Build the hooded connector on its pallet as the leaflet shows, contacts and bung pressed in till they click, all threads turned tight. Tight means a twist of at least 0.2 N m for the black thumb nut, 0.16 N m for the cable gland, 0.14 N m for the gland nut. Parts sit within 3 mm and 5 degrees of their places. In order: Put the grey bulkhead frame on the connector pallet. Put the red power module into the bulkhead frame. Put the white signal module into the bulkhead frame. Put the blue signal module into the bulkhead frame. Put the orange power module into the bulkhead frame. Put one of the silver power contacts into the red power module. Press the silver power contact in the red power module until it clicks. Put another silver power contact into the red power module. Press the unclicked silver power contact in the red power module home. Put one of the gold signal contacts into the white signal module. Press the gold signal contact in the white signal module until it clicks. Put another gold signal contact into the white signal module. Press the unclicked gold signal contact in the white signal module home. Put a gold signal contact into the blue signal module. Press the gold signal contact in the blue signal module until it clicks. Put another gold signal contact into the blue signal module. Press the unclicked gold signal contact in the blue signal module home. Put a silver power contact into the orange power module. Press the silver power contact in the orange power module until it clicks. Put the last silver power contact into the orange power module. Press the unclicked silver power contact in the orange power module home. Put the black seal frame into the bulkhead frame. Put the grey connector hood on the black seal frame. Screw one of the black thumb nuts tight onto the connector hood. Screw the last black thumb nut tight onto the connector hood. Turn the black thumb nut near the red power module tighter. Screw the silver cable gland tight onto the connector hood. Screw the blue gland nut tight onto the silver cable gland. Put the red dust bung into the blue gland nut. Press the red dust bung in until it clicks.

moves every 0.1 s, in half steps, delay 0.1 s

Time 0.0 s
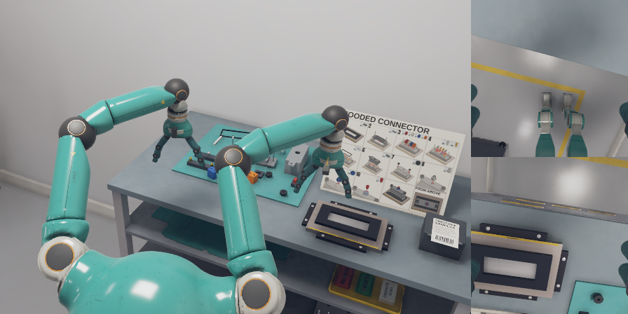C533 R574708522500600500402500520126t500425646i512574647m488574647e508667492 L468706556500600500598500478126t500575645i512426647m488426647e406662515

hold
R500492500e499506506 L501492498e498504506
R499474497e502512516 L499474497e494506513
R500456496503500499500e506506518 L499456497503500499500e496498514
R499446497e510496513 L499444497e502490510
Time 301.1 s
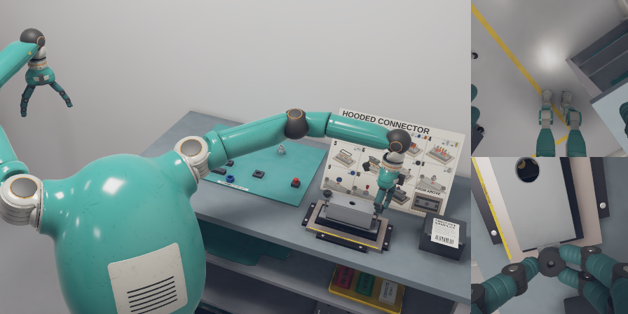C533 R625729534500600500554500584016t500483645i512517646m488514646e555675560 L352691607500600500590500544126t500575645i512426647m488426647e329658540

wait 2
Rt500522490i500482493m500484494
Rt500510496i500491497m500493497
Rt500499500i500501500m500501500
Rt500498500i500502500m500502500
Rt500498500i500503500m500502500
Rt500497500i500504500m500503500
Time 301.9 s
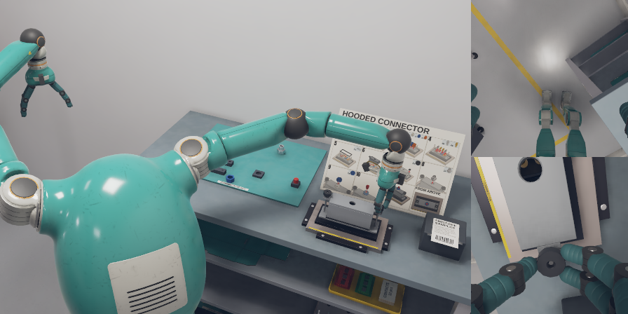C533 R625729534500600500555500584021t500480645i512519646m488517646e555675560 L352691607500600500590500544126t500575645i512426647m488426647e329658540

Rt500491500i500509500m500511500
Ri500509500m500512500
Ri500506500m500508500
Ri500502500m500503500
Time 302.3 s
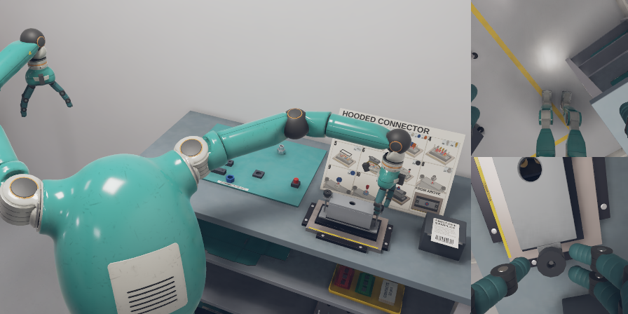C533 R625729534500600500555500584039t500472645i512528647m488528646e555675560 L352691607500600500590500544126t500575645i512426647m488426647e329658540

hold
hold
R494482504500486500500
R483464508500470500500t500505499i500495499m500496499
R470454513500452500500t500502500i500497500m500497500
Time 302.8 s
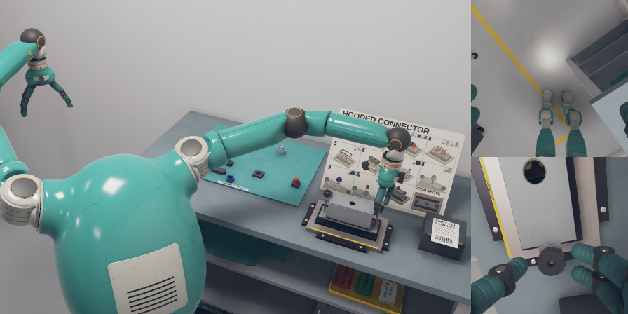C533 R623726535500600500546500589038t500472645i512527646m488527646e554674563 L352691607500600500590500544126t500575645i512426647m488426647e329658540

R462454518500434500500t500505499i500496499m500496499
R456464520500420500500t500512497i500491498m500491498
R451476523501412503500t500501500i500498500m500499500
R449488524501408503500t500496502i500502501m500502501
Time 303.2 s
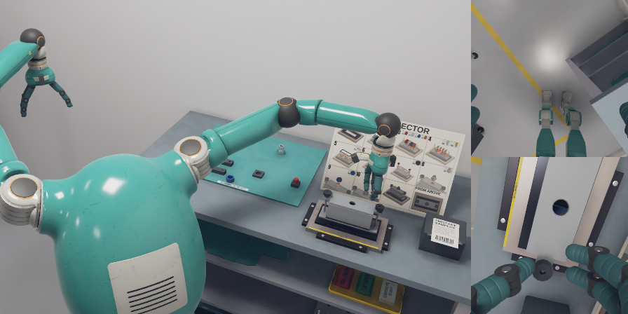C533 R614718539501600500492500600023t500481643i512520645m488521645e548670573 L352691607500600500590500544126t500575645i512426647m488426647e329658540

R449496524500408500500
R448500525500408500500i500503501
R450500526499408502500
R450502524499408502500
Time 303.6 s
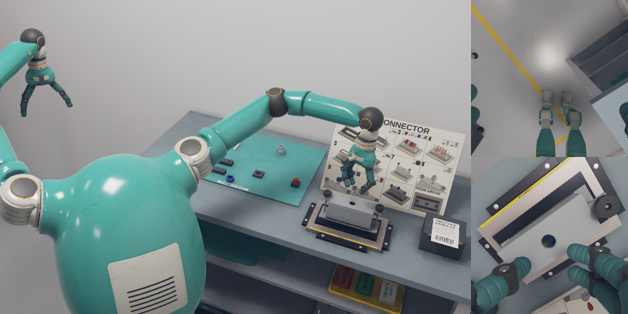C533 R604718544501600500437500578033t500474646i512524647m488524646e542668582 L352691607500600500590500544126t500575645i512426647m488426647e329658540

R449502524499408502500
R451504523499414502500
R456506520500420500500
R464510517502432501500
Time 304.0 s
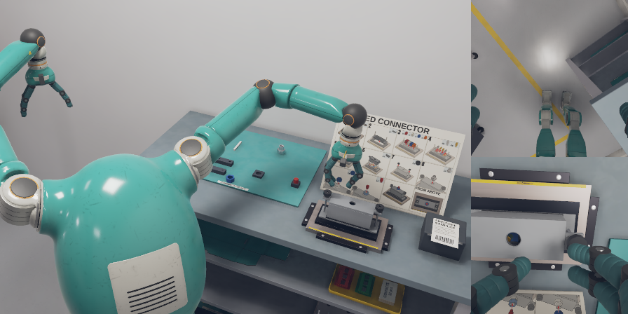C533 R594719549501600500403501524034t500474646i512525647m488525646e534666590 L352691607500600500590500544126t500575645i512426647m488426647e329658540

R470512515501446503500
R478512510499462502500
R486512507500474500500
R494506504500486500500
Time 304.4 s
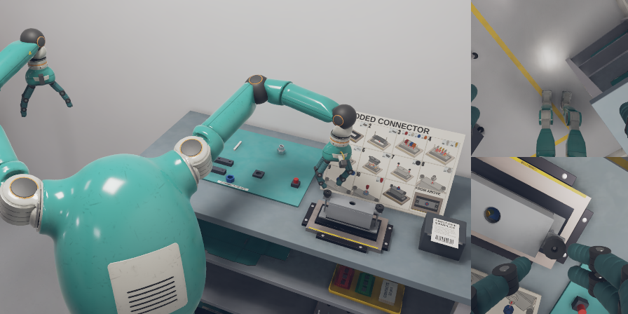C533 R588721552500600500401500485034t500474646i512525647m488525646e527663595 L352691607500600500590500544126t500575645i512426647m488426647e329658540

R497502501
hold
hold
R501510498
R501522498
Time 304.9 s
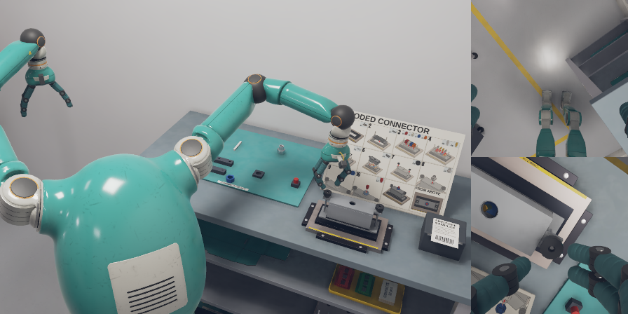C533 R587722552500600500401500483034t500474646i512525647m488525646e527663595 L352691607500600500590500544126t500575645i512426647m488426647e329658540

R499530497
R499530497
R501524498
R500518500
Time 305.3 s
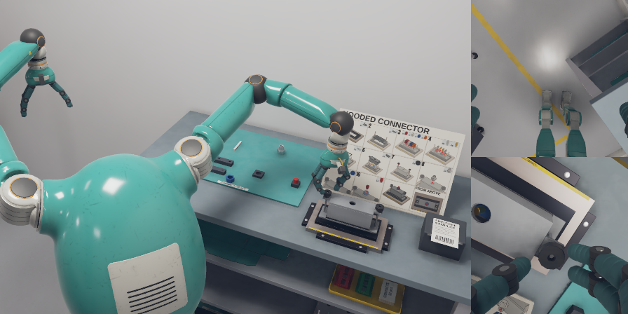C533 R587727552500600500401500483034t500474646i512525647m488525646e527664595 L352691607500600500590500544126t500575645i512426647m488426647e329658540

hold
hold
hold
Rt500505500i500495500m500496501
hold
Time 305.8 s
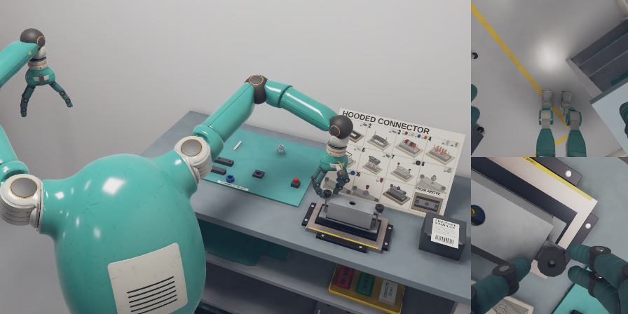C533 R587730552500600500401500484034t500474646i512525647m488525646e527664595 L352691607500600500590500544126t500575645i512426647m488426647e329658540

Rt500505500i500495500m500495500
Rt500505500i500495500m500494500
Rt500505500i500494500m500494500
Rt500505500i500499500m500495500
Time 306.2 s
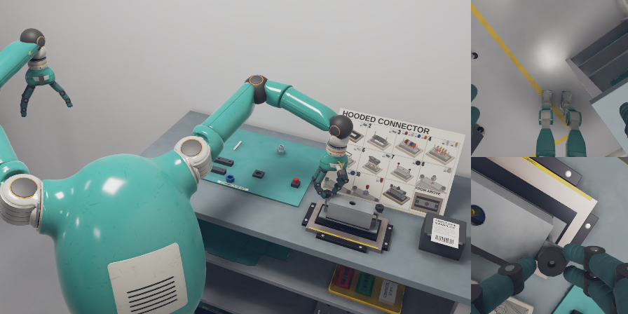C533 R587729552500600500401500484023t500480646i512520647m488519647e527664595 L352691607500600500590500544126t500575645i512426647m488426647e329658540

Rt500500499
Rt500510496i500491497m500492497
Rt500520491i500483493m500485494
Ri500483494
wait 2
R501500498500540500500
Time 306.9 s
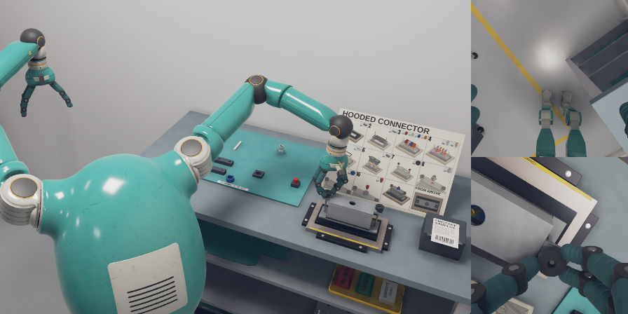C533 R587730552500600500401500484017t500483645i512518647m488516647e527664595 L352691607500600500590500544126t500575645i512426647m488426647e329658540

R503500499500582500500
R503500499498598499500
R501500498498598499500
R501500498500598500500t500521490i500482493m500484493
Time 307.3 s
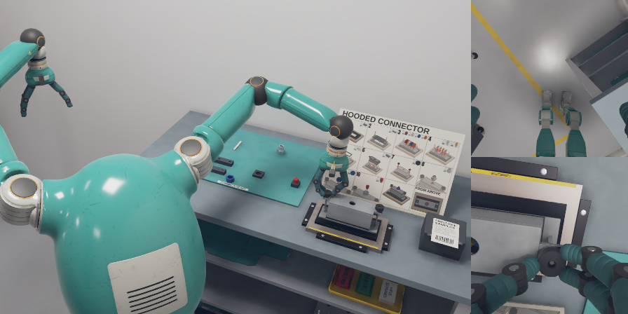C533 R587730551500600500405500530017t500483645i512518647m488516647e528665595 L352691607500600500590500544126t500575645i512426647m488426647e329658540

R502500496500598500500t500522489i500481492m500483492
R502500496500600500500t500523489m500482492
R501500498498596499500t500524489i500480492m500481492
R501500498498578499500t500525488i500479491m500480491
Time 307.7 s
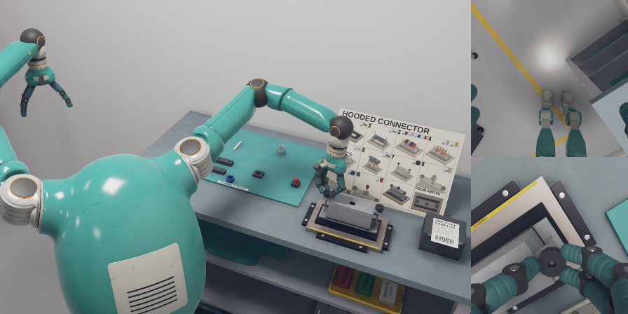C533 R587730551500600500449500586017t500483645i512518647m488516646e529668596 L352691607500600500590500544126t500575645i512426647m488426647e329658540

R501500498500556500500
R501500498500544500500
R501500498500544500500
R500500500500544500500
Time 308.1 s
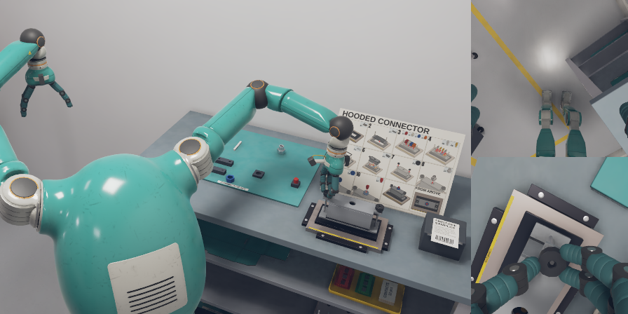C533 R587730551500600500493500600016t500484645i512517647m488516646e529669596 L352691607500600500590500544126t500575645i512426647m488426647e329658540

R500500500498540499500
R501500498498530499500
R501500498500520500500
R501500498500516500500
